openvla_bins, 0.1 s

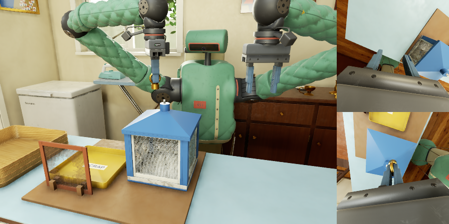R -42 -108 738, 1 95 31, -21 -30 93, 7. L 260 -66 640, 1 95 31, -100 0 5, 56. Camera 455, -1 -95 -30

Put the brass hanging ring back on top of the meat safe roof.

136 134 124 128 126 128 0 128 128 128 128 128 128 130
